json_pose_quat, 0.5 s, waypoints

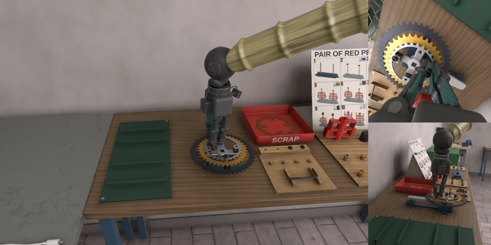R 718 -21 92, 0 1 -100, 100 4 0, 15. Camera 119 229 558, 81 -20 -55, -25 -97 -2
{"arm": {"position": [0.718, -0.021, 0.092], "rotation": [0.002, -0.691, -0.723, -0.003], "gripper": 0.015}}

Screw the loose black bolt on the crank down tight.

{"arm": {"position": [0.706, -0.027, 0.094], "rotation": [0.002, -0.331, -0.944, -0.001]}}
